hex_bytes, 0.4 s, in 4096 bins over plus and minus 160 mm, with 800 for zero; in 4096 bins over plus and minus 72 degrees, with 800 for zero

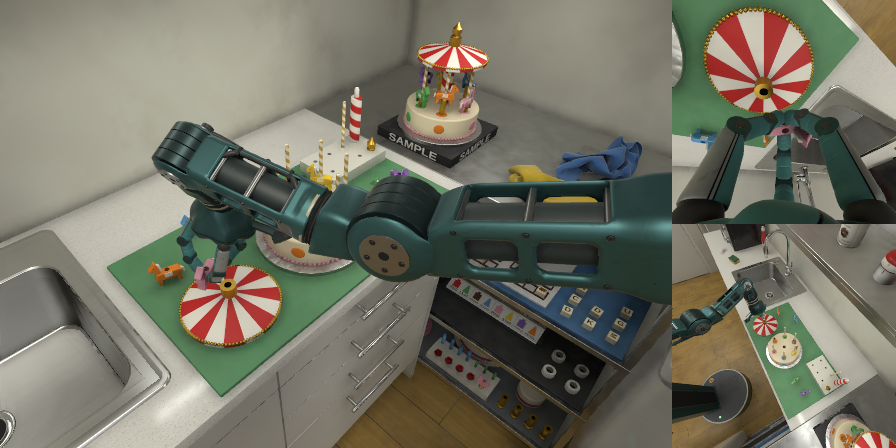R -185 531 482, -27 96 -7, -66 -24 -71, 10, tips 0 -7 152, 7 4 152, -21 12 153. Base. Camera 654, 2 66 75, 100 -2 0

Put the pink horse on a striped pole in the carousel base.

800800800800800800FFF8008008008008008008008008007F98007FF
